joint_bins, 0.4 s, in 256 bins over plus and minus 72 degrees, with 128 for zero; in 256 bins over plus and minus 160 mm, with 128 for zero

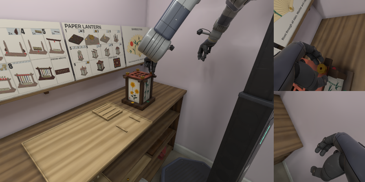R joints -97 76 139 131 -24 -33 -30, 304 -198 327, 0 0 -100, 83 -56 0, 34, tips 15 23 125, 24 71 126, 6 71 125, -10 40 67, -21 39 60. L joints 65 33 -106 95 18 -51 24, 455 113 235, -1 0 -100, -93 38 1, 35, tips 15 -22 124, 24 -71 125, 7 -72 125, -10 -40 66, -22 -39 59. Torso joints 836. Base. Camera -256 693 498, 76 -49 -41, -53 -85 3

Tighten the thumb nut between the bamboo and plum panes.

128 128 128 128 128 128 128 90 128 128 128 128 128 128 128 128 128 128 128 128 128 128 128 128 128 128 128 128 128 128 64 128 124 128 128 134 128 128 134 128 128 128 128 128 128 128 128 128 128 128
